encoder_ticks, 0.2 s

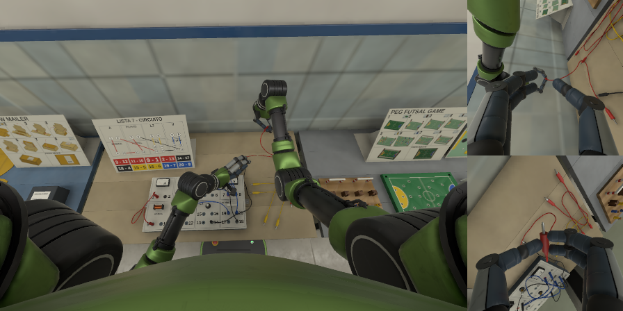R joints -8 28 84 12 -96 140, 611 -160 201, -21 -29 -93, -59 -72 36, 6, tips 0 -12 129, 12 11 130, -12 11 130. L joints -25 -24 130 22 -69 -27, 403 -45 256, 60 -79 -14, -14 7 -99, 23, tips 0 21 146, 12 -20 147, -12 -19 147. Torso joints 716. Base. Head 0 62. Camera 96 0 905, 47 0 -88, 0 -100 0
1959,2363,3000,2189,952,3638,6,0,-12,129,12,11,130,-12,11,130,1759,1771,3526,2296,1259,1745,23,0,21,146,12,-20,147,-12,-19,147,716,0,0,2048,2048,2753

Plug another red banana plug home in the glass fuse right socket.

1842,2414,2905,2149,885,3662,0,0,-7,126,12,8,129,-12,7,128,1798,1767,3517,2364,1293,1950,23,0,21,145,12,-20,147,-12,-19,147,716,0,0,2048,2047,2753
